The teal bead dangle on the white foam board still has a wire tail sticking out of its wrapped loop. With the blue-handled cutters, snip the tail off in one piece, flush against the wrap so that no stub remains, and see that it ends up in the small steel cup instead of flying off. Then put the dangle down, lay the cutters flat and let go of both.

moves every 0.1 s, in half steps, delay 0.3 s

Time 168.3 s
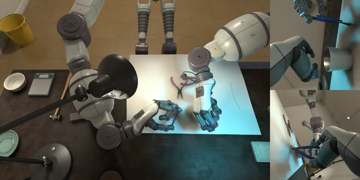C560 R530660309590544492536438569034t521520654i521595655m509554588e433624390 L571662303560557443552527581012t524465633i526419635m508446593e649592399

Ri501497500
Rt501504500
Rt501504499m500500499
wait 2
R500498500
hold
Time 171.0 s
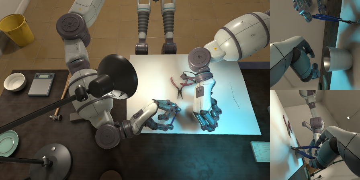C560 R529659310590544492536438569033t521521653i522595655m509554588e432624390 L571662303560557443552527581012t524465633i526419635m508446593e649592399

hold
Rt501505500i500495499m500500499
Rt501506500i500494499m500500497
hold
Rm500501497
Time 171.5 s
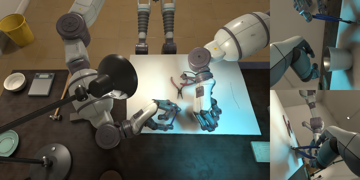C560 R529659310590544492536438569033t521521653i522595655m509554588e432624390 L571662303560557443552527581012t524465633i526419635m508446593e649592399

hold
hold
hold
R500502500
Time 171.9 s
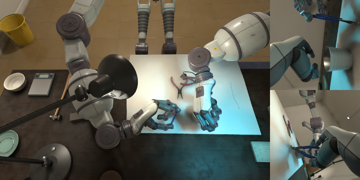C560 R529659310590544492536438569030t522523653i522593654m509554585e432624390 L571662303560557443552527581012t524465633i526419635m508446593e649592399

hold
R497500501
hold
hold
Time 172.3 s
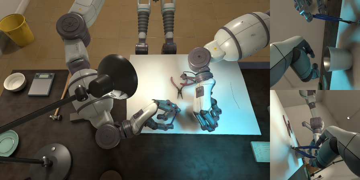C560 R529660310590544492536438569030t522523653i522593654m509555584e432624390 L571661303560556443552527581012t524465633i526419635m508446593e649592399

hold
hold
hold
hold
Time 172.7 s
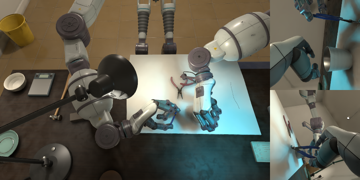C560 R528660310590544492536438569030t522523653i522593654m509555584e431624391 L571661303560556443552527581012t524465633i526419635m508446593e649592399

R500500500
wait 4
R497500501
hold
hold
hold
Rt499505500i500496500m500500499
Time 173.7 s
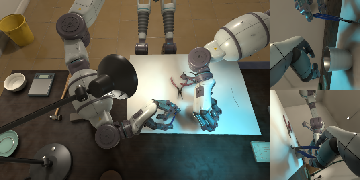C560 R528660310590544492536438569030t522523653i522593654m509555584e431624391 L571662303560557443552527581012t524465633i526419635m508446593e649592399

hold
hold
Rt501506499i501494499
hold
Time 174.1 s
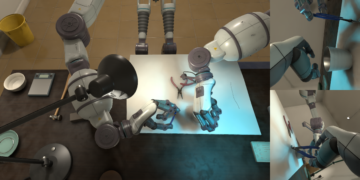C560 R528660310590544492536438569030t522523653i522593654m509555583e431624391 L571662303560557443552527581012t524465633i526419635m508446593e649592399

hold
hold
hold
Rt500505499i500496500m500500501
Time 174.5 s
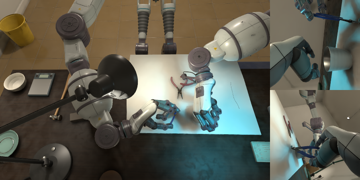C560 R528660310590544492536438569028t522525653i522592654m509555583e431624391 L571662303560557443552527581012t524465633i526419635m508446593e649592399

hold
hold
Rt500504500
hold
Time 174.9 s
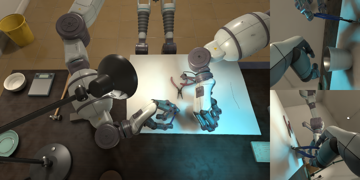C560 R528660310590544492536438569028t522525653i522592655m509555583e431624391 L571662303560557443552527581012t524465633i526419635m508446593e649592399

hold
hold
hold
hold
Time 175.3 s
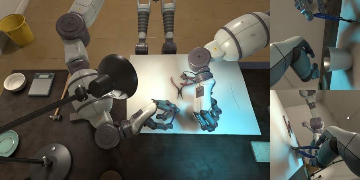C560 R528660310590544492536438569029t522524653i522592655m509555584e431624391 L571662303560557443552527581012t524465633i526419635m508446593e649592399

Ri500496499m500499501
hold
Rt500504499i500497499
Ri500497500m500500501
hold
Rm500500501
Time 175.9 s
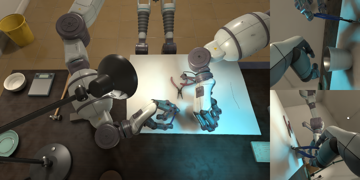C560 R528660310590544492536438569028t522524653i522592654m509554584e431624391 L571662303560557443552527581012t524465633i526419635m508446593e649592399

hold
Rm500500501
hold
hold
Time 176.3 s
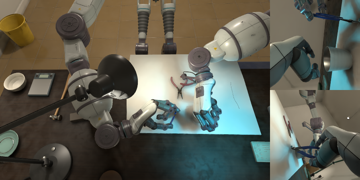C560 R528660310590544492536438569028t522524653i522592655m509554586e431624391 L571662303560557443552527581012t524465633i526419635m508446593e649592399

hold
R500498500
Rt500503500
Rm500500501
Ri500497500
R499500497
hold
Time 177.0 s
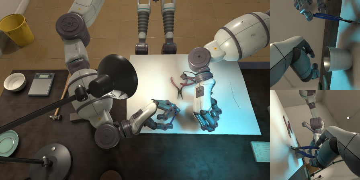C560 R528659310590544492536438569029t521524653i522592655m509554586e431624391 L571662303560557443552527581012t524465633i526419635m508446593e649592399

hold
hold
hold
hold
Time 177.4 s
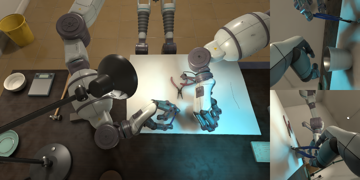C560 R528660309590544492536438569029t521524653i522593655m509554587e432624390 L571662303560557443552527581012t524465633i526419635m508446593e649592399

Rm500500501
hold
hold
hold
hold
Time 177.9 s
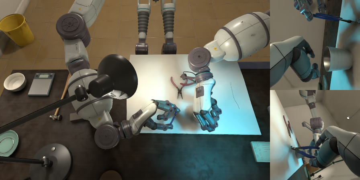C560 R528660310590544492536438569029t521524653i522593655m509554587e432624390 L571662303560557443552527581012t524465633i526419635m508446593e649592399

Rt500503500m500500501
hold
hold
Ri500497499
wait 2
R499498502
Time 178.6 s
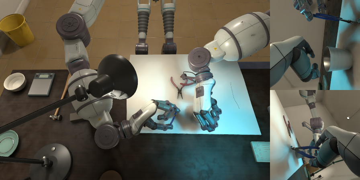C560 R528660310590544492536438569030t521523654i522593655m509554589e432624390 L571662303560557443552527581012t524465633i526419635m508446593e649592399

hold
R497500501
hold
R498500499
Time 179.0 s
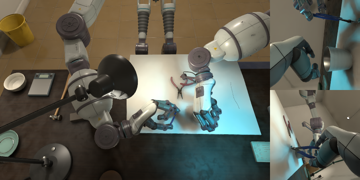C560 R528659310590544492536438569030t521523654i522592654m509554589e431624391 L571662303560557443552527581012t524465633i526419635m508446593e649592399

hold
hold
hold
hold
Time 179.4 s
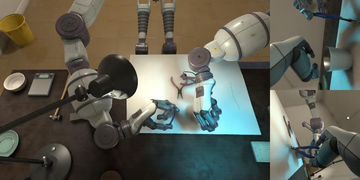C560 R528659310590544492536438569030t521523654i522592654m509554589e431624391 L571662303560557443552527581012t524465633i526419635m508446593e649592399

hold
hold
R497500501
hold
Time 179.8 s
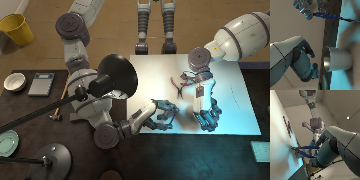C560 R528659310590544492536438569030t521523654i522592654m509554589e431624391 L571662303560557443552527581012t524465633i526419635m508446593e649592399

hold
hold
hold
hold
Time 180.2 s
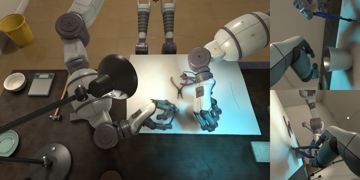C560 R527659310590544492536438569030t521523654i522592654m509554589e431624391 L571662303560556443552527581012t524465633i526419635m508446593e649592399

Rt501506499i501496500m500500499
Rm500500498
Rm500500497
Ri500495499
Rm500500498
hold
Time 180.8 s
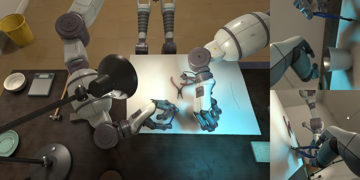C560 R527659310590544492536438569029t521524653i522592655m509554588e431624391 L571662303560556443552527581012t524465633i526419635m508446593e649592399

hold
hold
hold
Rt500504500i500497500
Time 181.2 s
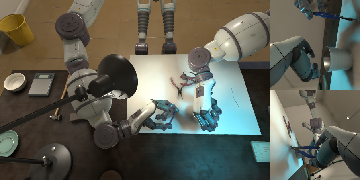C560 R527659310590544492536438569028t522525653i522591654m509554585e431624391 L571662303560557443552527581012t524465633i526419635m508446593e649592399

Rt500503500
Ri500498500m500500501
R498498499
Rm500500502
hold
Rm500500502
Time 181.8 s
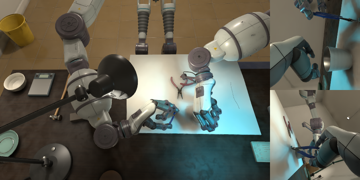C560 R527659310590544492536438569029t522524654i522592655m509554585e431624391 L571662303560557443552527581012t524465633i526419635m508446593e649592399

hold
Rt500503500
hold
hold
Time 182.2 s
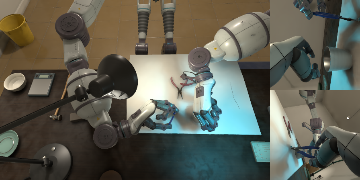C560 R527659310590544492536438569029t522524654i522592655m509554587e431623391 L571662303560557443552527581012t524465633i526419635m508446593e649592399

hold
hold
Rt500506499i500496500
Rm500500498
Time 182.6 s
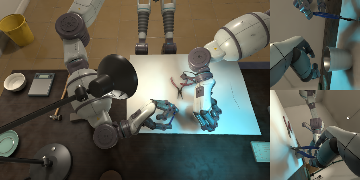C560 R527659310590544492536438569030t521523654i522592655m509554588e431623391 L571662303560557443552527581012t524465633i526419635m508446593e649592399

Ri501495500m500500497
hold
Rm500500498
hold
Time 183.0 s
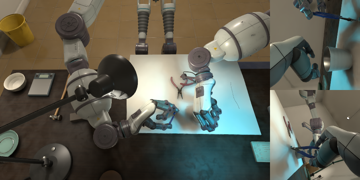C560 R527659310590544492536438569028t521524653i522592655m509554588e431623391 L571662303560557443552527581012t524465633i526419635m508446593e649592399

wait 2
Rt501506499i500494499m500501498
Rt501507499i500493499m500501497
Rt501508499i501492499
R500498500m500500498
Rm500500498
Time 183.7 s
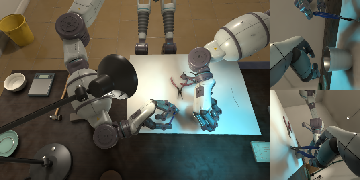C560 R527659310590544492536438569028t521525653i522592655m509554584e431623391 L571662303560557443552527581012t524465633i526419635m508446593e649592399

hold
R500498500
hold
hold
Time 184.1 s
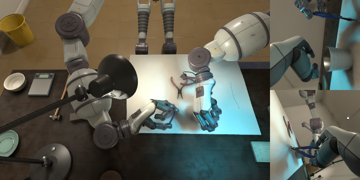C560 R527659310590544492536438569028t522525653i522591655m509555581e431623391 L571662303560557443552527581012t524465633i526419635m508446593e649592399

hold
hold
L505486504t500504500i500496500
L509472508t500502500i500498500e511480509
R499498502e496494500 L516458513t500505500i499495500e520470515
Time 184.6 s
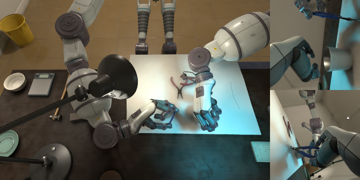C560 R527659310590544492536438569028t522525653i522591655m509555580e431623391 L571662303560557443552527581012t524465633i526419635m508446593e649592399

Re501490498 L516452518502500501500t500502500i500499500e525472522
L516456513502498512500t500505500i499495500e530480526
L514480513504496521500t500502500i500499500
L511490505505496528500t500505500i499495500
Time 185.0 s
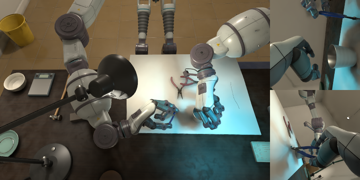C560 R527659310590544493536437569028t522525653i522591655m509555580e430624391 L573657305560556443552527581016t524468633i526416635m508446593e652589401

L508498506506496533500t500501500i500499500
R500498500 L508500508507496535500t500505501i499495500e530514526
R500496500 L508500506505496535500t500501501i500499500e528514525
L508500506505494535500t499505503i499495502e533512529
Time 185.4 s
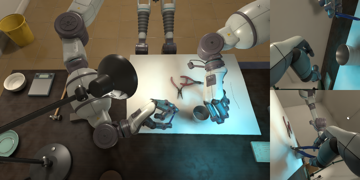C560 R527659310590544492536438569028t522525653i522591655m509555580e430622391 L575651307552566446546532583022t524472633i525412635m508446593e659587406

Re502500501 L508502506507496535500t500501500i500499500
L511500505505496535500t499504504i499496504
L512506507506496533500i499498503
R500496500500500500500 L509498504506496533500t497505508i498495508e527512529
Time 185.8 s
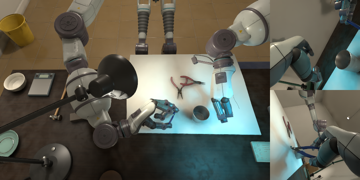C560 R527659310590544492536438569028t522525653i522591655m509555580e430622391 L576651309535579450534539586027t524475634i525409636m508446593e665590412

R500498500 L508502506505496535500t498503505i499499501e525512528
R500498500 L508502506505496535500t498503505i499497505
L510502507507496535500i500500501
L510502507507494535500t499503505i499499506
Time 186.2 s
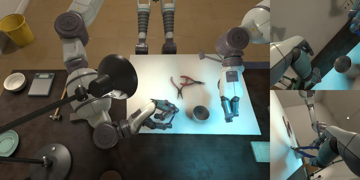C560 R527658310590544492536438569028t522525653i522591655m509555580e430622391 L577652310515588455520542588034t523479639i523404641m508446593e672594419

L510504507505494535500t501502504i500500501
L510506507506496533500t500503505i499498506e522516531
R500500500 L508504506505496535500t501501502i500498502e522510531
R500498500 L506508507505496535500t500501503i499495507
